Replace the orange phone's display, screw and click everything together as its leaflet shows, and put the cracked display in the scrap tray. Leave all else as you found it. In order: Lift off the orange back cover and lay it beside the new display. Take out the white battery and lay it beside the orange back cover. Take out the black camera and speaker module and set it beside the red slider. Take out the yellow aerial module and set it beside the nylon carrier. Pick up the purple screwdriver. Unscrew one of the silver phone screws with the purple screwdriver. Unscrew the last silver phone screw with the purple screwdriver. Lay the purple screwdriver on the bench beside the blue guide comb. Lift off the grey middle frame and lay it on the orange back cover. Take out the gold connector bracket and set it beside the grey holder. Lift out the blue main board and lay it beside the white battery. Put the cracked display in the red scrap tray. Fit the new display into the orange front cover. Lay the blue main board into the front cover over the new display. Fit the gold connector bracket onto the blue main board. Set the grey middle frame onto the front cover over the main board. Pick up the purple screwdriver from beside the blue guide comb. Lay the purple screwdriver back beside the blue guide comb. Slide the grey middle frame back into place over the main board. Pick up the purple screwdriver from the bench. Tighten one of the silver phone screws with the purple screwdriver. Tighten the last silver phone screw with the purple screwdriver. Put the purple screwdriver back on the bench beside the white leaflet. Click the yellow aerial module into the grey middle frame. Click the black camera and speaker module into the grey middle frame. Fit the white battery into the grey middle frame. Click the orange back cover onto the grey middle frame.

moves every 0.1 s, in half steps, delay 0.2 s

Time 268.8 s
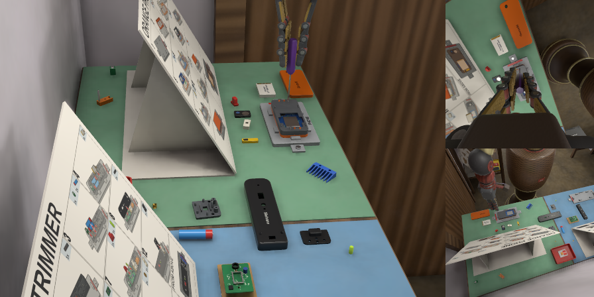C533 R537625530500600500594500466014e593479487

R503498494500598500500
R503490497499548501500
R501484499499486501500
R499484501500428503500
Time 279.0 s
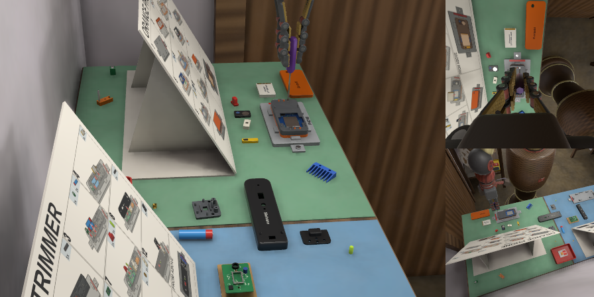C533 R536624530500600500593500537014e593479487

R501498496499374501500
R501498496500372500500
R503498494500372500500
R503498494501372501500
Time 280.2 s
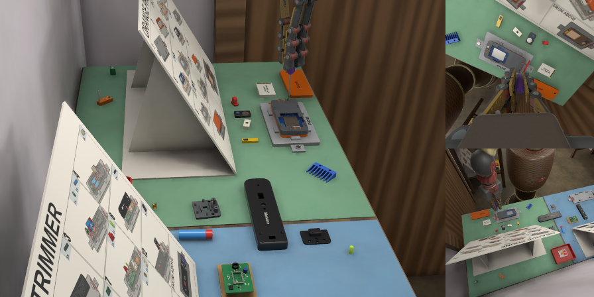C533 R535625528501600500442500582014e592479486

hold
R500498497
R500500497
hold
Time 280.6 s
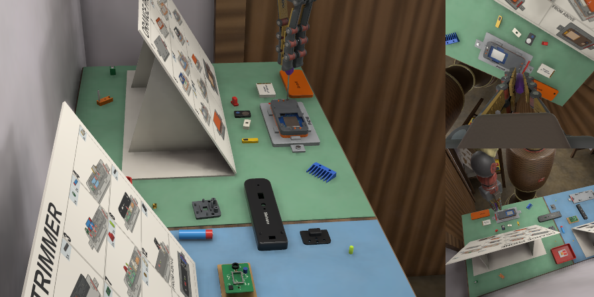C533 R534626528501600500442501582014e592480486

hold
R503500500500546503500
R506498503500592503500
R507498504500616503500
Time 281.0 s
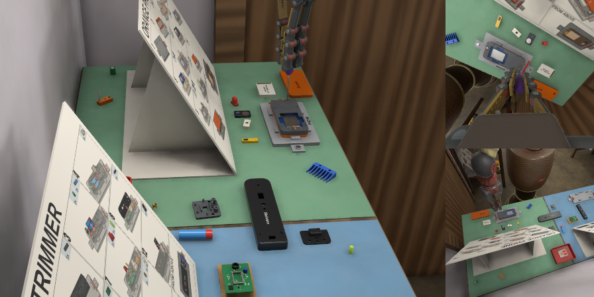C533 R534626528501600500442500582014e591480486

R506498503501618501500
R506500503500618500500
R506500503500618500500
R506498503500618500500
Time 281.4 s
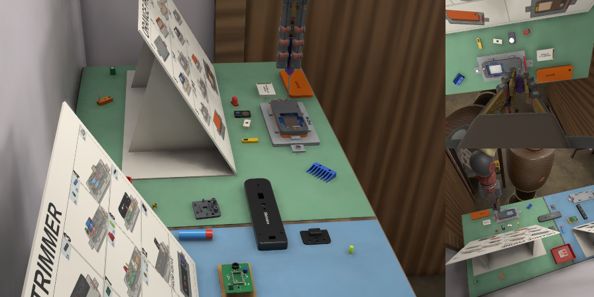C533 R535626529500600500520500598014e592480487

R507498502500618500500
R508500500500618500500
R508500500500618500500
R507498499500618500500
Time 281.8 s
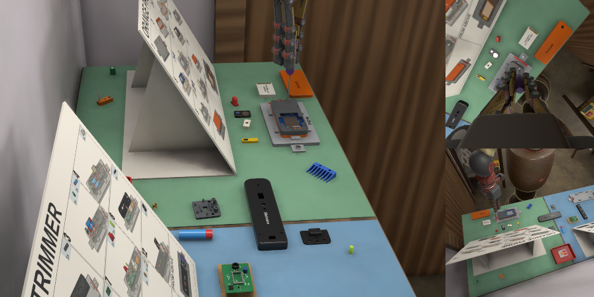C533 R535626530500600500586500552014e593480487

R509498497500618500500
R507500496500618500500
R507498496500618500500
R506498494500618500500
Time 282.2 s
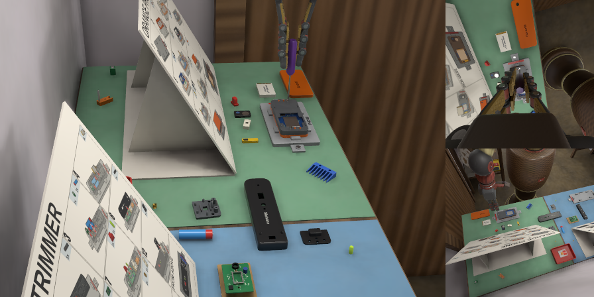C533 R537626530500600500596500472014e593479487

R506498494500606500500
R503490497500552500500
R501484499500490500500
R500484503500430500500
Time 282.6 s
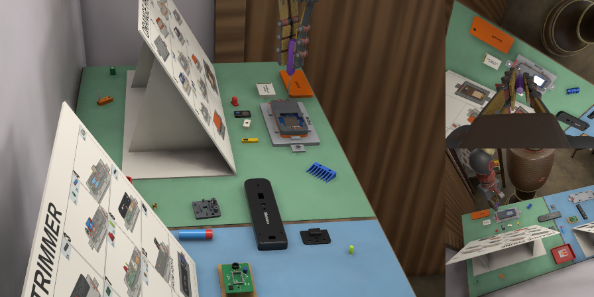C533 R537626529500600500550500413014e594479487

R500492503500392500500
R500498503499374501500
R499498501499372501500
R496498501500374500500
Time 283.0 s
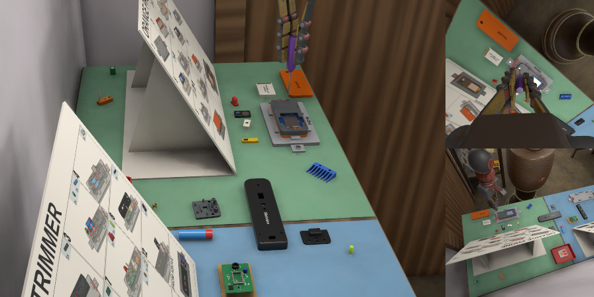C533 R537624530500600500587500451014e594479487

R494498500500374500500
R496498499500372500500
R497498497499372501500
R499498496499372501500
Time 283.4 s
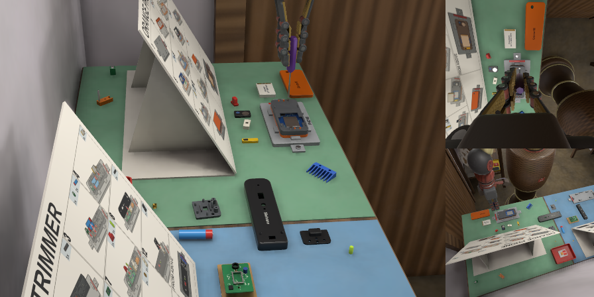C533 R535624530500600500593500537014e593479487

R499498493499372501500
R499498493501372501500
R500498492501374501500
R503498492500374500500
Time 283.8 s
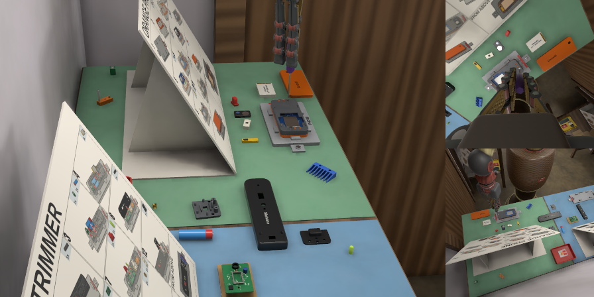C533 R535625530500600500529500596014e593479487

R504498493500380500500
R503500494500422500500
R503502497500468500500
R504500499
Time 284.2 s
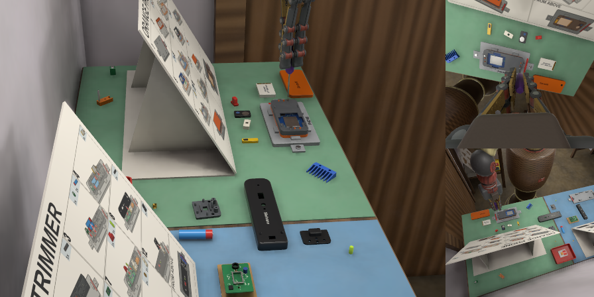C533 R535625528500600500447500585014e593479486

hold
R506496500
R506496500
R507498499
